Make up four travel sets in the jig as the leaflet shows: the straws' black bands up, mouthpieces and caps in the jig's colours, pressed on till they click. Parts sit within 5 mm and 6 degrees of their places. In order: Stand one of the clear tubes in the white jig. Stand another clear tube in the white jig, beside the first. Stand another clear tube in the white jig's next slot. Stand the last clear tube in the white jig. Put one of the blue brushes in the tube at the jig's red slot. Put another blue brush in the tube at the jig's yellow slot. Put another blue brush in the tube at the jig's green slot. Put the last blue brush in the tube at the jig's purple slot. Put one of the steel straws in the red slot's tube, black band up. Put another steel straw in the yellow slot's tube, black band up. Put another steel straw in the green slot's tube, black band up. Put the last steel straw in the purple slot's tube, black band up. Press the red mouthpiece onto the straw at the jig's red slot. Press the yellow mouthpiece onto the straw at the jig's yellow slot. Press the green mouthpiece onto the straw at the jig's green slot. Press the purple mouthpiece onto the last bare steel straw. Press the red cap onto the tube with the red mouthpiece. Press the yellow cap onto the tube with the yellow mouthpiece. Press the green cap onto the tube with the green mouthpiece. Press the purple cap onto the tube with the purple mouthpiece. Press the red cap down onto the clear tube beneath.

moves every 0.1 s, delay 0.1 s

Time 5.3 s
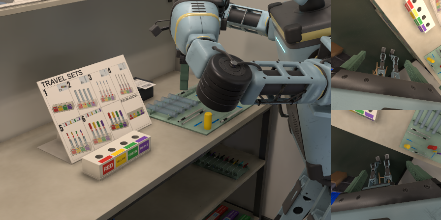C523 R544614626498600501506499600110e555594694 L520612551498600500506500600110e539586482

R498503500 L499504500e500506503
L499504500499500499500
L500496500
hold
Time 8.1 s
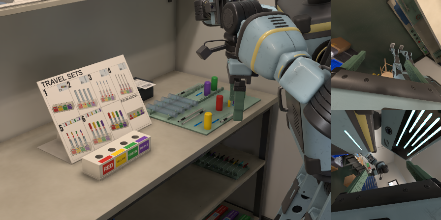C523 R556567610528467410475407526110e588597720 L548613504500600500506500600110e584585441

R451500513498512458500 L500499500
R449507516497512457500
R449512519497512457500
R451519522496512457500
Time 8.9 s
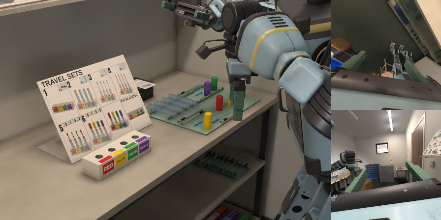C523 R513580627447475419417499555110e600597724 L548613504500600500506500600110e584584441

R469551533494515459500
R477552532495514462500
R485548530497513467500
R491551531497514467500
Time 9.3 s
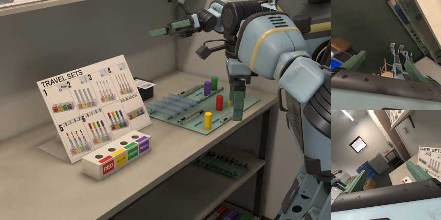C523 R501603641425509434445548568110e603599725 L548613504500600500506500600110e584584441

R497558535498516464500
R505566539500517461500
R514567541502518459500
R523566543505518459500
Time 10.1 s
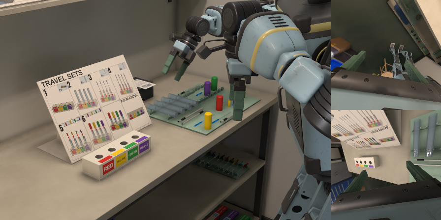C523 R515655677463590476550541577110e603601725 L548613504500600500506500600110e584584441

R531518537515504476500
R523509529513502481500
R515504520509500487500
R508502512506500493500
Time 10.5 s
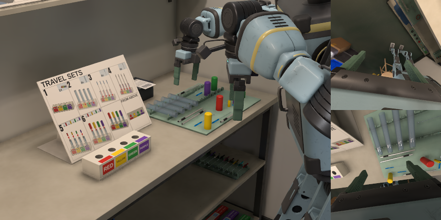C523 R528663692496600496563505577110e600601724 L548613504500600500506500600110e584584441

R503501505503500497500
hold
hold
hold
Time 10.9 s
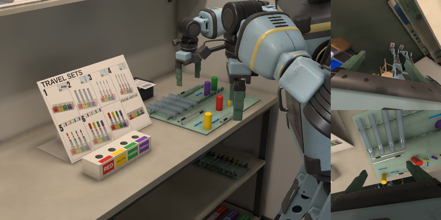C523 R529663694500600500563500578110e600602724 L548613504500600500506500600110e584584441

hold
R495504504500500500460
R489510508500499500460
R482518513500499500460
R474523518500499500461
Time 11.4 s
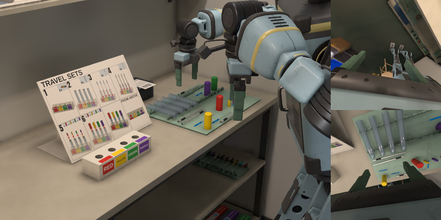C523 R526666697500600500562500578079e596603723 L548613504500600500506500600110e584584441

R467525521500498500500e475508490
R463525522
R464523520500498501500
R468521518
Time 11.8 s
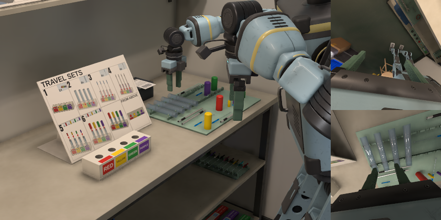C523 R511677706501600500561500579047e584608717 L548613504500600500506500600110e583585441

R477517513
R486513507
R493507503
hold
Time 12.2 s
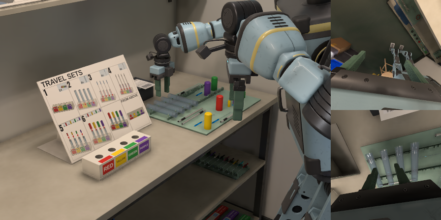C523 R502684711500600500560500580047e577612712 L548613504500600500506500600110e583585441

hold
hold
hold
R495507505500500500490
R490514509
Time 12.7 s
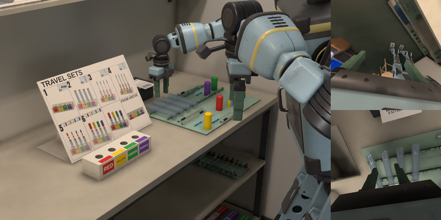C523 R501684711499600500560500580045e576612711 L548613504500600500506500600110e583585441

R489518509
R490520508500500501500
R494520505
R498518502
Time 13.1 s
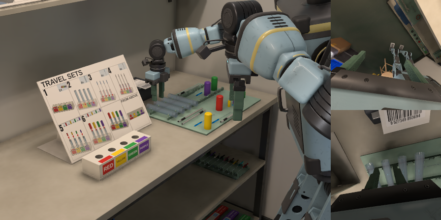C523 R497693715499600500560501580037e571617705 L548613504500600500506500600110e583585441

R499516501
R500514500
R500508500
hold
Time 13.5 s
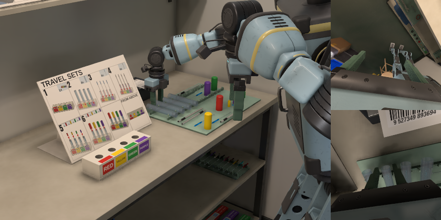C523 R496699715499600500560501580037e569620703 L548613504500600500506500600110e583585441

R500500500
R500501499500500500483
hold
R500500500
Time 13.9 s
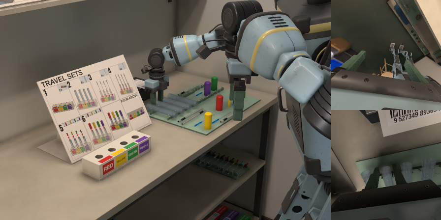C523 R496700715499600500560501580025e569620703 L548613504500600500506500600110e583585441

hold
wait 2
R500492500
R500482500
R500473497500499501500
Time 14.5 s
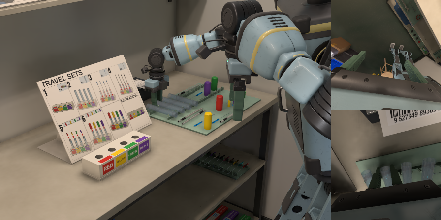C523 R496697715499600500560501580024e570618705 L548613504500600500506500600110e583585441

R499468491500497503500e511482515
R497463478499495505500e513480516
R495461464499493507500
R493466454500492509500
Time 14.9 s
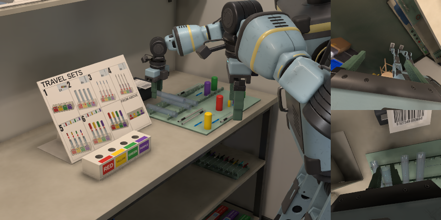C523 R496682708492600500555505583024e576611711 L548613504500600500506500600110e583585441

R492471449500491510500
R490476446500490510500
R489480445501490511500e494496497
R487483443501489512500e491497494
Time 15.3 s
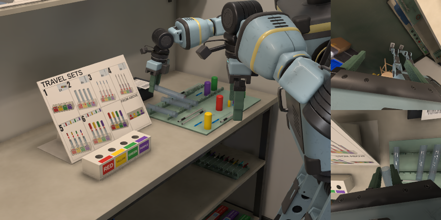C523 R492670685477597498541511590024e576608712 L548613504500600500506500600110e583585441

R486485443501489513500e488500491
R486488443502489513500e484503488
R486490444503489513500e481504484
R484490443504490513500e478505480
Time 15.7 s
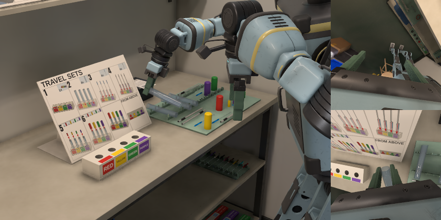C523 R486664660460591496523514596024e569609707 L548613504500600500506500600110e583585441

R483490443504490513500e476505476
R483494443505490512500e475507473
R482493443505491512500e474506469
R482495444504492511500e474506465
